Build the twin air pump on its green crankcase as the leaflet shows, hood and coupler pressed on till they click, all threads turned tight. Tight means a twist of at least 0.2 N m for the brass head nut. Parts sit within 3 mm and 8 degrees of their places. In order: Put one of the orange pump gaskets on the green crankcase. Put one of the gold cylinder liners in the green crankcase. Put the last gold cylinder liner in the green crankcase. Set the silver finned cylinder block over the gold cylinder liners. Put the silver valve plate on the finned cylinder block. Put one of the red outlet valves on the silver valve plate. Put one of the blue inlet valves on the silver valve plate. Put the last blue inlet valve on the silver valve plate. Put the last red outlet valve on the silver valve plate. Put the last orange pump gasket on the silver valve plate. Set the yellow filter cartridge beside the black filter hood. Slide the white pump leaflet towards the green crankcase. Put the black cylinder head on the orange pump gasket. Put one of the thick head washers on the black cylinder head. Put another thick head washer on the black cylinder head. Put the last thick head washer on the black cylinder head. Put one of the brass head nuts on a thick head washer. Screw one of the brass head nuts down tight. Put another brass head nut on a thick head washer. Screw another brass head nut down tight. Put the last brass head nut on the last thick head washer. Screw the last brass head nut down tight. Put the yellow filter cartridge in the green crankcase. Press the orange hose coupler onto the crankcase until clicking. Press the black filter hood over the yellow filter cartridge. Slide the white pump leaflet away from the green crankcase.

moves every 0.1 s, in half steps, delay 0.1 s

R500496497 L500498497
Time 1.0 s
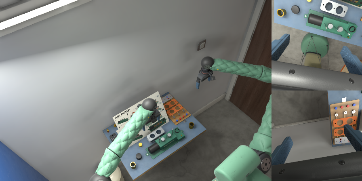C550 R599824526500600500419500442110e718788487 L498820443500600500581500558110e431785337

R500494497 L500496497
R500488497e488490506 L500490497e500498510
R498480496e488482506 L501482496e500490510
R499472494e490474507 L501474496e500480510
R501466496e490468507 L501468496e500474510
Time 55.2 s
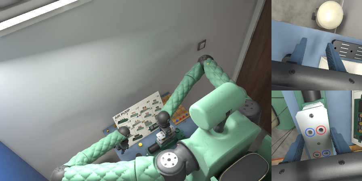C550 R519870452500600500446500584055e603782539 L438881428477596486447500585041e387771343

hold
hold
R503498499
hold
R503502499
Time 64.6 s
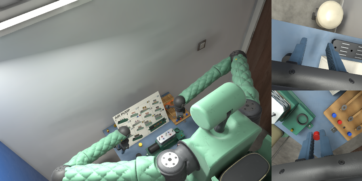C550 R548871483500600500496500600014e656776537 L438881428477596486447500585041e387771343

R449456418
R449468415e393512512
R450484413
R457516428
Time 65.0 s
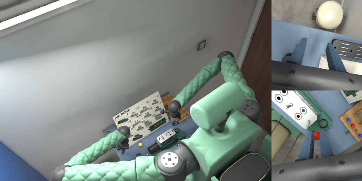C550 R537864466500600500496500600014e637778540 L438881428477596486447500585041e387771343

R471550449
R487560472
R499554490
R504540498e494520494
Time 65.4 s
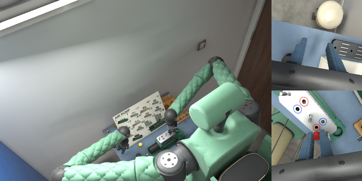C550 R531873457500600500496500600014e622787539 L438881428477596486447500585041e387771344

R503528499
hold
R501502498
hold
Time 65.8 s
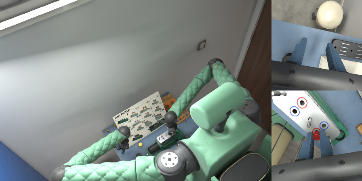C550 R531878457500600500496500600014e621791538 L438881428477596486447500585041e387771343

hold
hold
hold
R506498499
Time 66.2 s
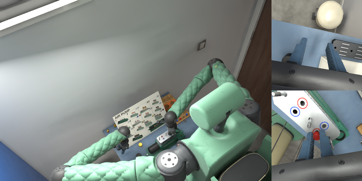C550 R531878457500600500496500600014e622791538 L438881428477596486447500585041e387771343

R507498500
hold
R503498499
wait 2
R501504498
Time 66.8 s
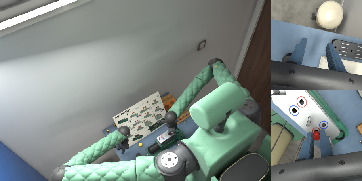C550 R532878457500600500496500600014e622791538 L438881428477596486447500585041e387771343

R502508497
R502510497
R503510499
hold
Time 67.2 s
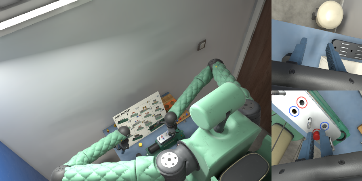C550 R532880457500600500496500600014e622792537 L438881428477596486447500585041e387771343

hold
hold
R503500499
R503502499
hold
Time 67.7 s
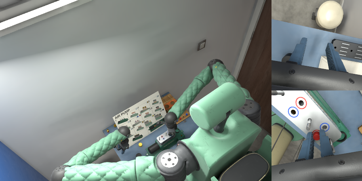C550 R532881457500600500496500600014e622792537 L438881428477596486447500585041e387771343

R503500499500500500510
R503500499500500500507
hold
hold
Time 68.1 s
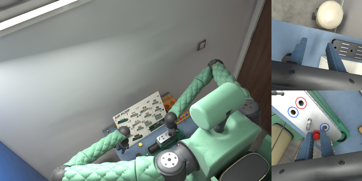C550 R532881457500600500496500600024e622793537 L438881428477596486447500585041e387771343

R504496498
R504486498
R503472499
R503456502
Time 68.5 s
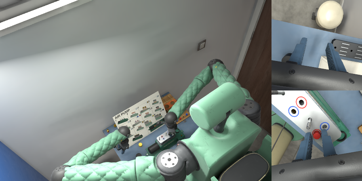C550 R532880457500600500496500600021e622792537 L438881428477596486447500585041e387771343

R507442504500502500500e505462511
R518432519500508500500e527450513
R533430541500514500503
R550458565500520500500
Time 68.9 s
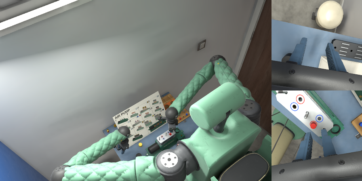C550 R535866461500600500502500600024e629782540 L438881428477596486447500585041e387771344

R563486581500524500500
R566512588500526500500e619480488
R565524587500528500500e606484482
R561534585500528500500e597490478
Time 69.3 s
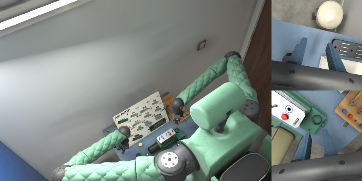C550 R546866477500600500518500598024e648778538 L438881428477596486447500585041e387771343

R559542581500528500500e589496475
R561552582503528499500e580502474
R558556575503528499500e563508475
R557562572500528500500e556512475
